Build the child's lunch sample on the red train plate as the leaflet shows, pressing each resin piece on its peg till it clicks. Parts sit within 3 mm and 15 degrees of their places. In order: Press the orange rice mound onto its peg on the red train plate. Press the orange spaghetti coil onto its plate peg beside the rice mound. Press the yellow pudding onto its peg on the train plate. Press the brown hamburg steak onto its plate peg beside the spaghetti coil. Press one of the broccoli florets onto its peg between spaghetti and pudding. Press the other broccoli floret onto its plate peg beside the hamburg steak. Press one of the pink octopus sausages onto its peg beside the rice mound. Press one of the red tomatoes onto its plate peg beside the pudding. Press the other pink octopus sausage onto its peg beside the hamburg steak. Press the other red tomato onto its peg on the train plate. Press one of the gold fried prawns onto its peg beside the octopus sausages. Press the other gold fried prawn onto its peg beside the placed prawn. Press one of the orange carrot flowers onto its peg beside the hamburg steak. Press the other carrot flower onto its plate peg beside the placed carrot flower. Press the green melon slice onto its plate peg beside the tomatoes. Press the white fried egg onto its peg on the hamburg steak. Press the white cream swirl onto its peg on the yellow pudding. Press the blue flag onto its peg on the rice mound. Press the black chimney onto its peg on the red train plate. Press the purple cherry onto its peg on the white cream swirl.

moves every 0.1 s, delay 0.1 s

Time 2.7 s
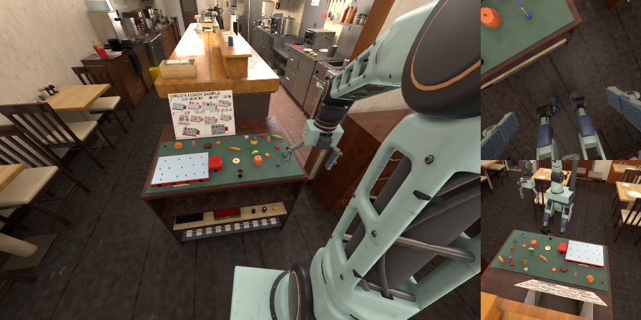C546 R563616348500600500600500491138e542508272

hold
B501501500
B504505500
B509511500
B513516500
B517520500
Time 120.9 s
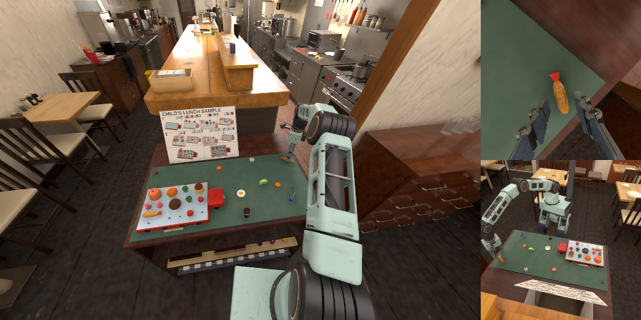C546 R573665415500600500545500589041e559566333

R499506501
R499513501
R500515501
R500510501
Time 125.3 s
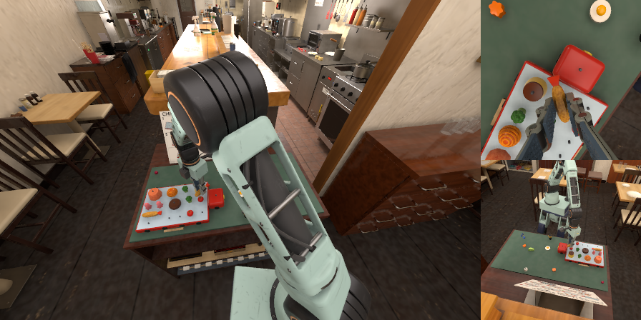C546 R454653346500600500578500437020e494527291

R454500474500518501500
R455500473500519501500
R456501474500519500500
R455502474500519500500
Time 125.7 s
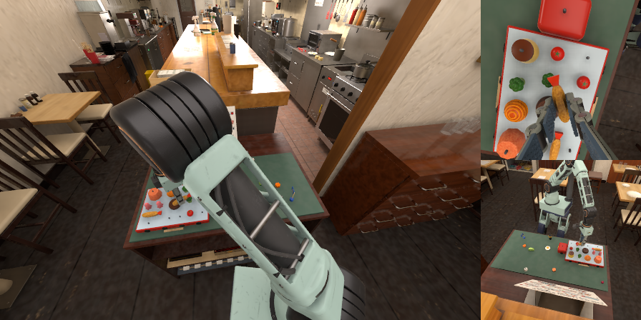C546 R434652335500600500557500418020e484530284

R454503474500519501500
R455504474500518501500
R456507475500518501500
R463511478500515500500
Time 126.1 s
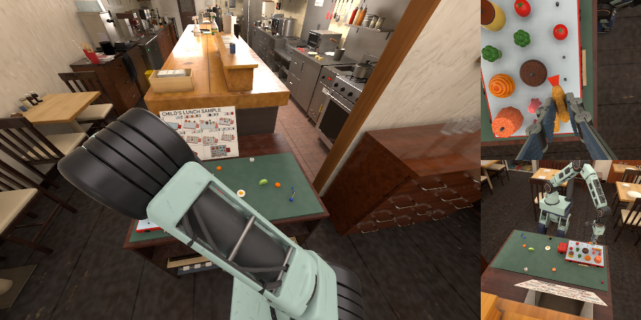C546 R414654323500600500532500405020e473537277

R471514483500512500500
R484514491501508501500
R494513497
R500507500500501501500
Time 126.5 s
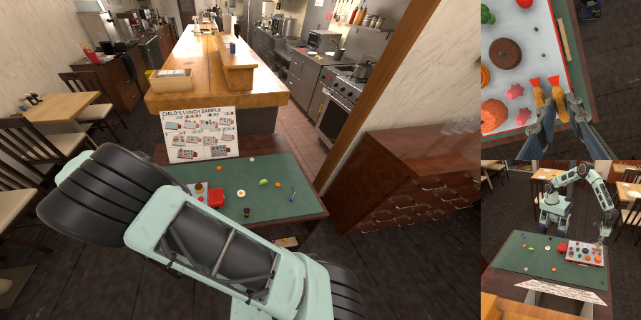C546 R404660317500600501516500401020e465545273

hold
R500500500
hold
hold
R501503501
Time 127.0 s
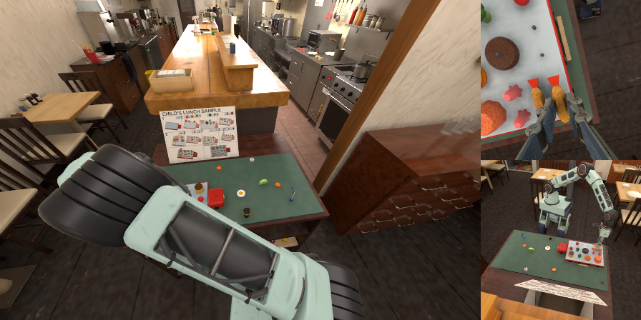C546 R404661317500600500516500401020e465545273

R501507501
R500509501
R500508500
R500508500
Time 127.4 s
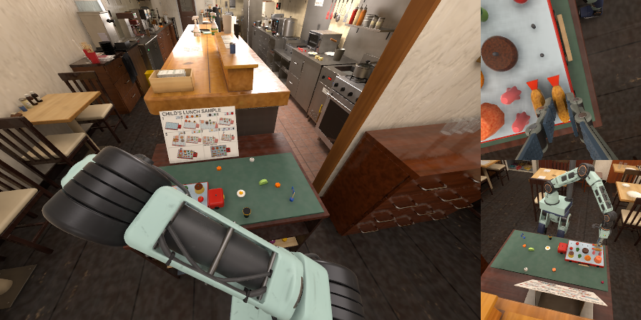C546 R404664317500600500516500401020e464547273

R500509500
R500509500
R500512500
R500514500
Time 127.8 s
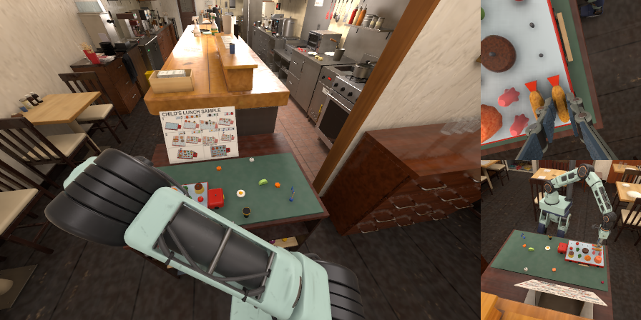C546 R404666318499600500516500401020e463548274

hold
R499509500
R499504500
R499500500
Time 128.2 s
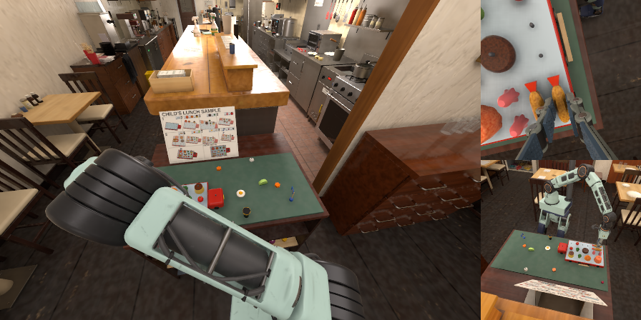C546 R404666317499600500516500401020e463548274

R499497500
R499496500
hold
hold
R499496500500500500510
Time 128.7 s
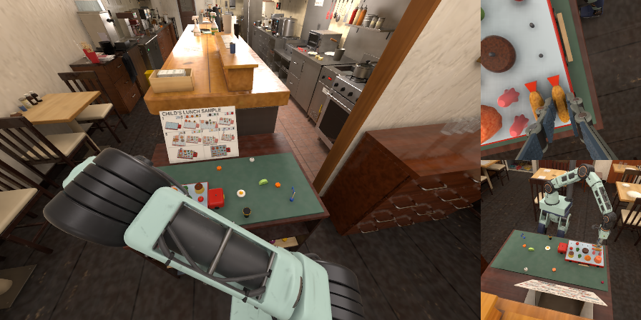C546 R405666317500600500516500401020e464547273

R500496500500500500506
R501499500
hold
R501497500
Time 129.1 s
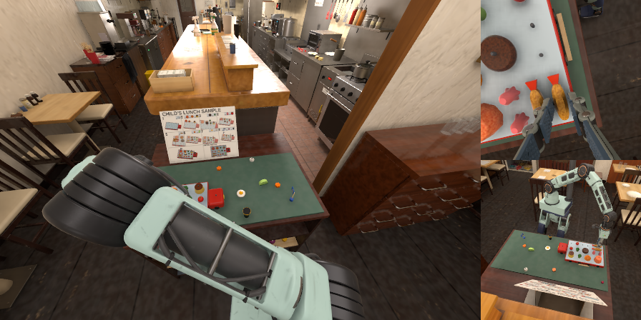C546 R404665317500600500516500401026e464547273

R501489500
R503483503500499500500
R507482509500498500500
R516484520500495500520
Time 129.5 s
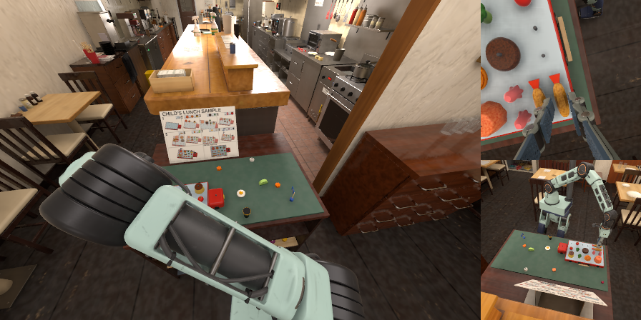C546 R405661318500600500516500401026e465545273

R525487531499493500500e512490514
R532491538499491499500
R533494542500491500500
R533497542500491500500
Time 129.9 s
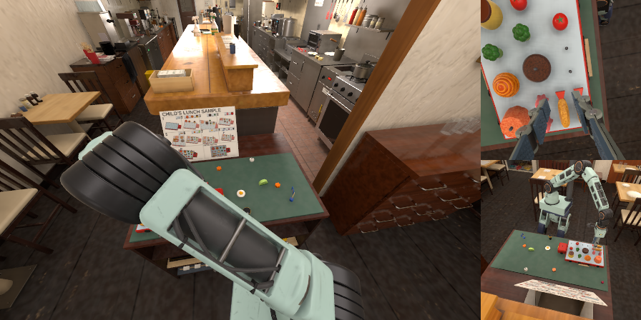C546 R415655330500600500526500403046e471541279

R534498542500490500500
R533499541500490500500
R534500542500491499500
R534500542500491499500
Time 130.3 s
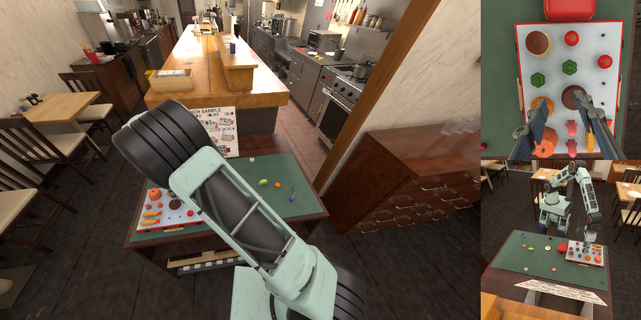C546 R429654349499600500540500408046e478540290

R533500542500491500500
R534501541500491500500
R534502541501491500500
R533502542501491500500
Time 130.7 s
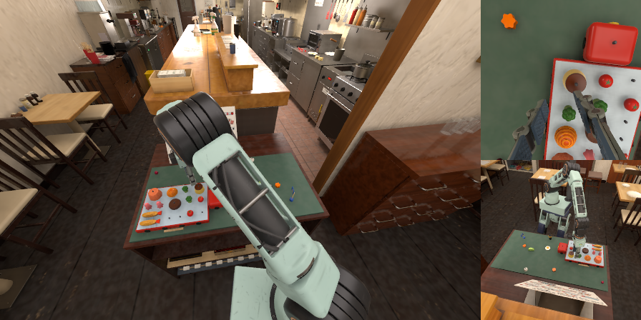C546 R444654367500600499552499415046e484542301

R533503542500491500500
R533507541500491500500
R533510541501491500500
R529514536501491500500
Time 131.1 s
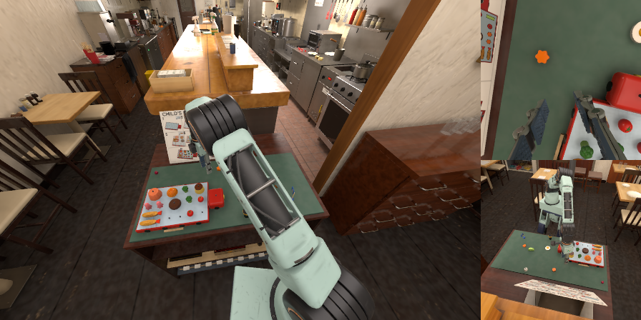C546 R459656385500600499564500423046e491548313

R523519529500492500500
R516520520500495500500
R508517510501497500500
R502511503
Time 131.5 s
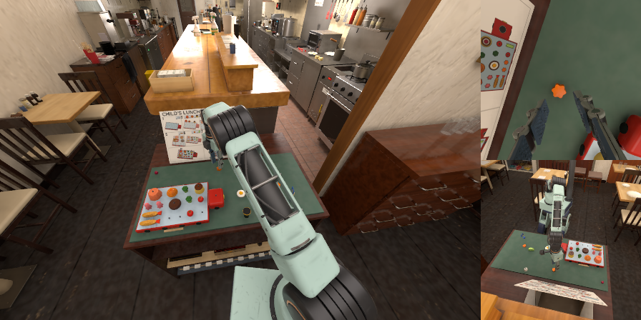C546 R469663398500600499572499431046e497558323

hold
hold
hold
R500500500
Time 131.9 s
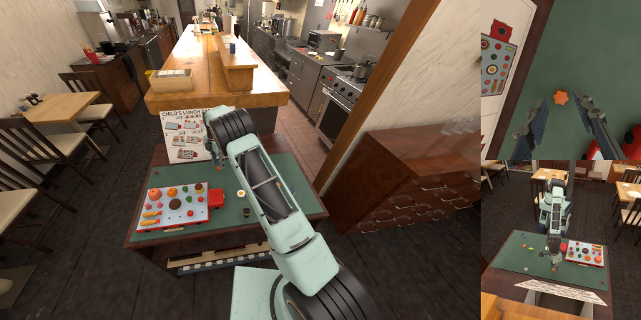C546 R470666399500600500573500432046e497560324

R500501501
R501507501500499500500
R501512501500498500500
R501513500
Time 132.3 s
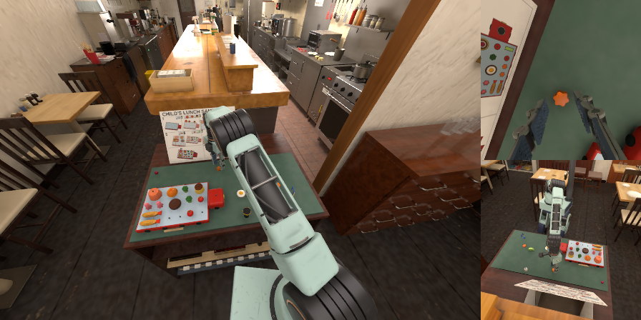C546 R470668399500600500574500432046e497561324

R500510500
R500507500
hold
R500501500
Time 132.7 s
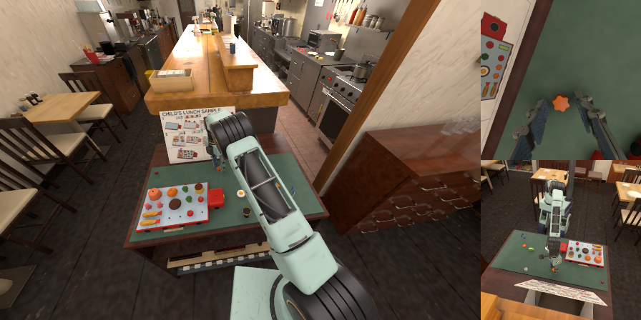C546 R470672399500600500574500433046e497563325

R500500500500500500460
R500501500500500500460
R500501500500500500460
R500500500500500500463
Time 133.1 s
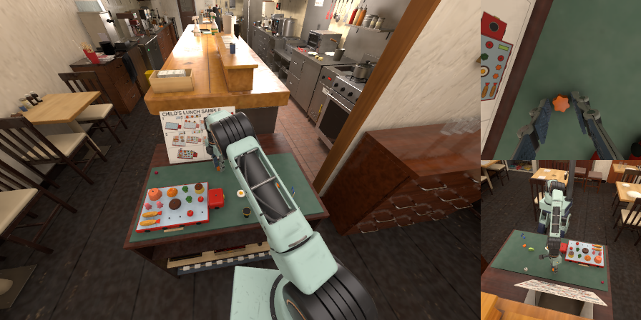C546 R470672399500600500574500433031e497563325

hold
hold
R500499500
R499493499
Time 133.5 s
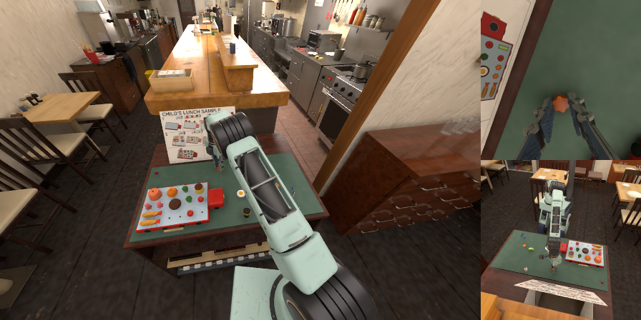C546 R470672399500600500574500433024e497563325

R498485498
R496477492500501500500
R492473485500502500500
R486473476500502500500
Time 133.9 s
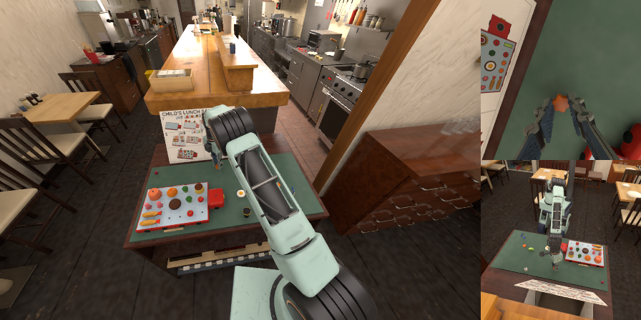C546 R469665397500600501573501432024e497559323

R481476469499502500500
R477482463499502500500
R475487459499502499500
R474491457499502499500
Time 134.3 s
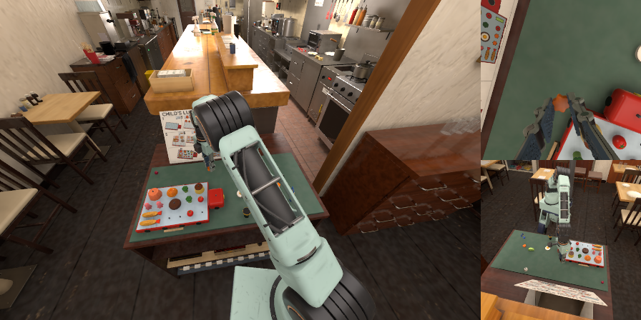C546 R460655383500600501571501430024e493546313

R474494456499502500500
R474497456499503500500
R473499456500503500500
R473500456500502500500
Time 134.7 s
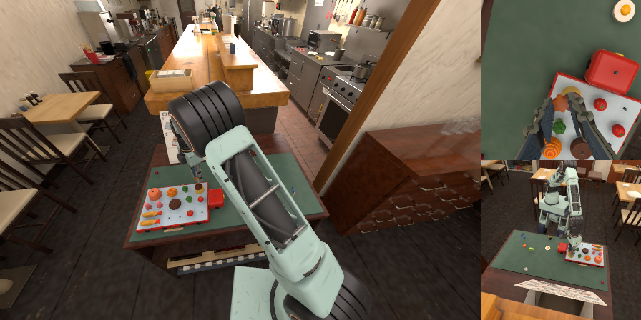C546 R448653363500600500568500427024e489538301

R473500456500502500500
R474501457499502500500
R473503456499502500500
R473505456500502500500
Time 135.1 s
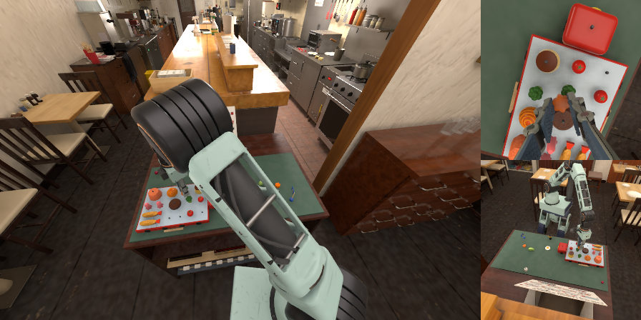C546 R437653344500600500566500425024e484534290

R474508457500502500500
R477511462499502500500
R482514470499502501500
R488514482
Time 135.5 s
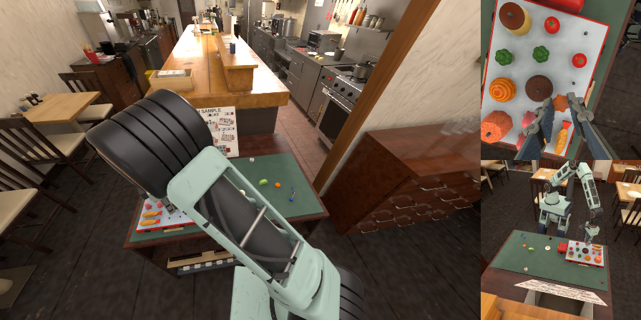C546 R426657327500600500564500423024e479533281

R495512491500501500500
R499507498
R500502500
hold
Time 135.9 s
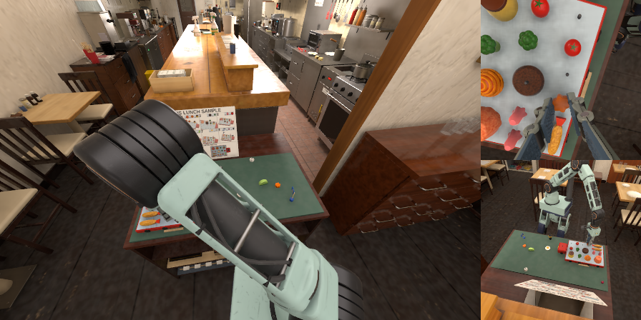C546 R424662323500600500563500422024e476535279

hold
R500503500
R500506500
R500508500
R500508500
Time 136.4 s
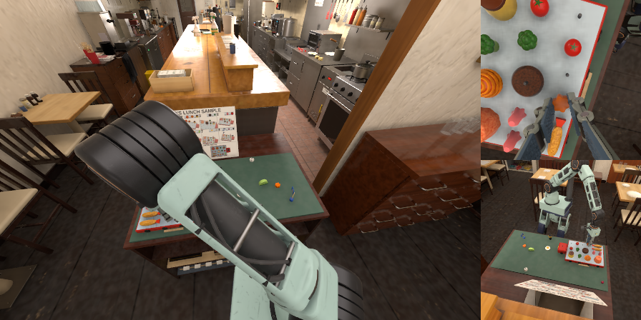C546 R424663323500600500563500422024e475536280

R500509500
R500509500
R500510500
R499511500
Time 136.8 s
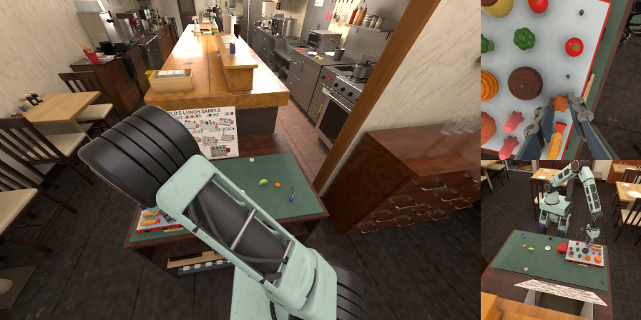C546 R424666323500600500563500422024e474538281

R499513500
hold
R499509499
R499504499
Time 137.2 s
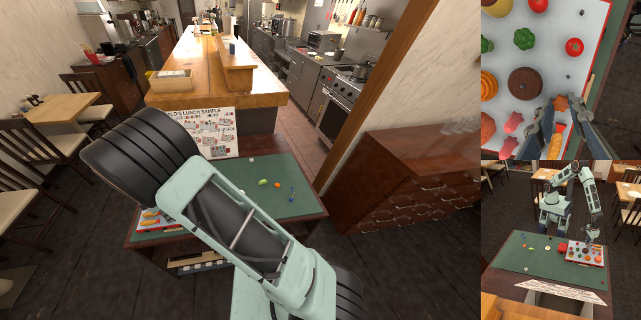C546 R423666324500600500563500422024e473538282

R499500499
R499497500
R499496500
hold
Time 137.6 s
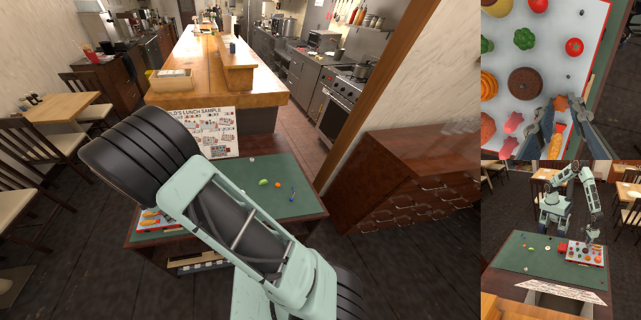C546 R424666323500600500563500422024e474538280

hold
R499496500500500500510
R499496500500500500509
hold
hold
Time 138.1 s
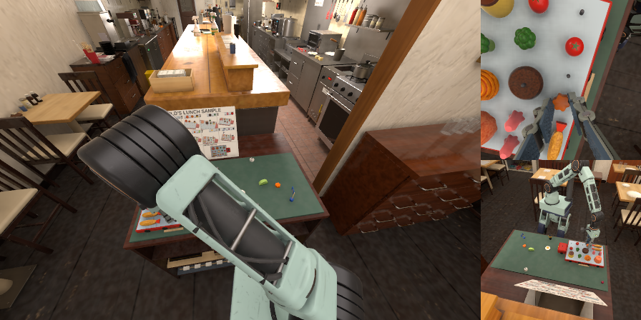C546 R424665323500600500563500422032e474537280

R501497500
R501489499
R505483501500499500500
R514482505500498500500
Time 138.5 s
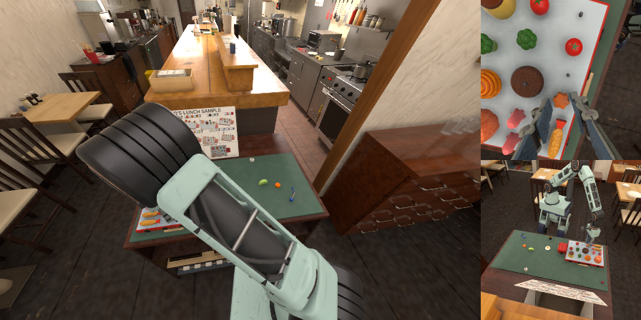C546 R424663323500600500563500422034e475536280

R527485511500497500512
R540488515500495500500
R548492518500494500500
R552495519500494500500
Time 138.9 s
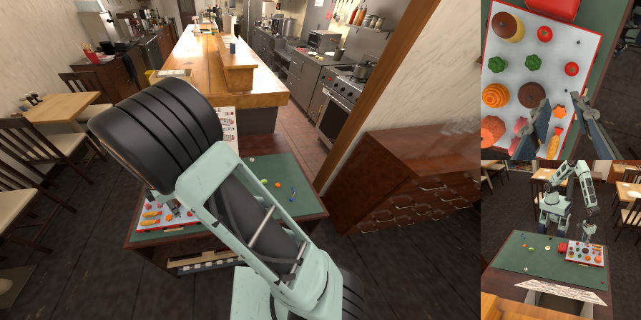C546 R435656327500600500566501425042e483529281

R552498519499495499500
R552499519499495499500
R551499519500494499500
R552499519500494499500
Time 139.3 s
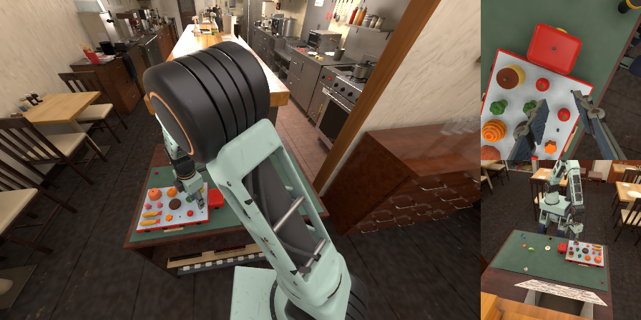C546 R458655336499600500572500431046e495523285

R551500519500494500500
R551501520500494500500
R551500519500495499500
R551500519500495499500
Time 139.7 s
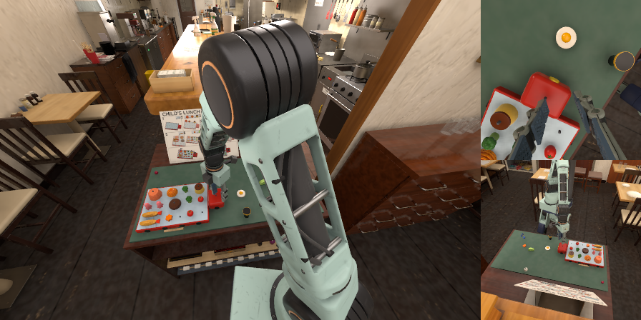C546 R480655344499600500579501438046e506520290

R551500519500494499500
R552500520500494499500e518501511
R552500519500495500500e518502511
R550501519500495500500e520503513
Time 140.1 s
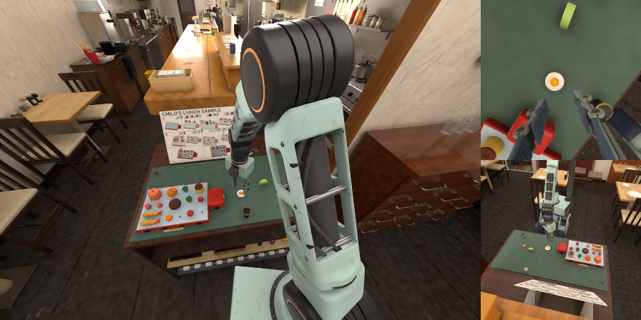C546 R503655353500600500584500445046e515520295

R552502520500494499500
R551503519500494499500
R551505519500495500500
R550508519500495500500
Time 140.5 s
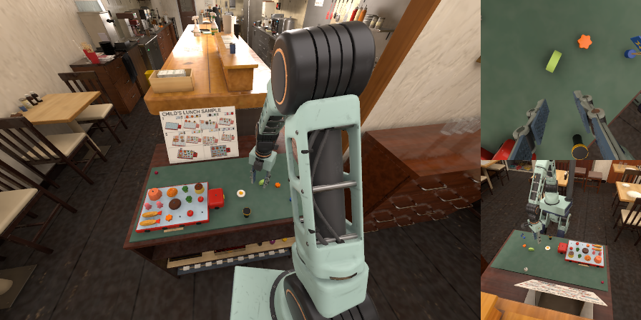C546 R526655361500600500588500453046e525521301

R546513518501495499500
R539519514501495499500
R527520510501496499500
R514517506500498500500
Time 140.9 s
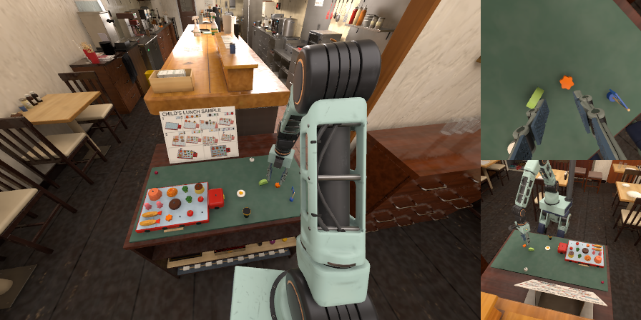C546 R546661369500600500592500460046e535527310

R504511502
hold
R500501500501500499500
hold
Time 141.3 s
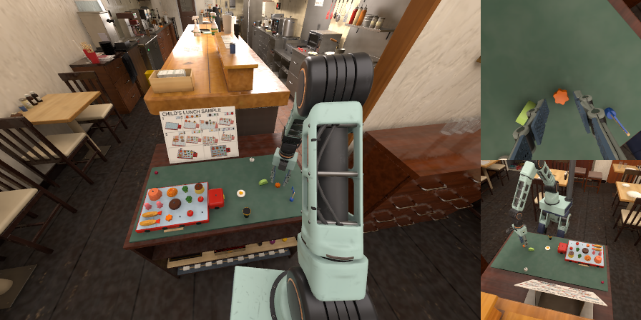C546 R549666370499600499592500461046e537530313

hold
R501506500
R501512500
R500513501
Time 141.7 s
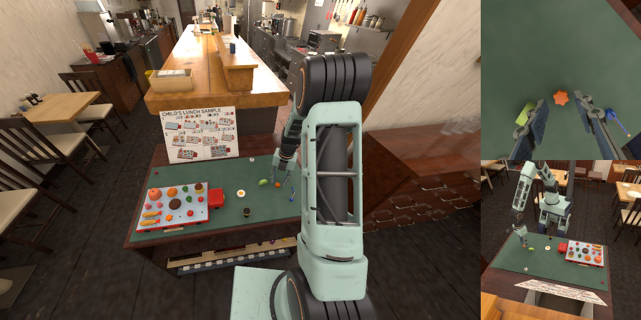C546 R549667370500600500592500462046e537531314

R500510501
R500507500
hold
R500501500
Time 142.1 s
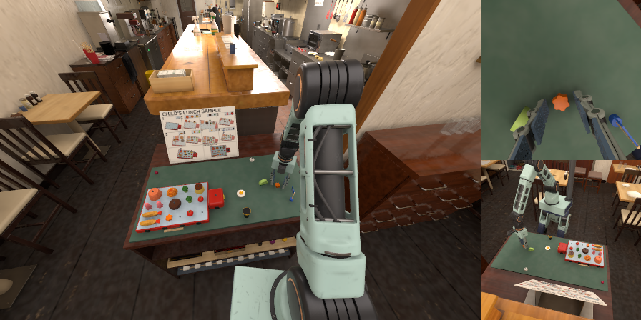C546 R550672370500600500592500462046e537533317

R500500500500499500460
R500500500500499500460
R500500500500500500460
R500500500500500500461
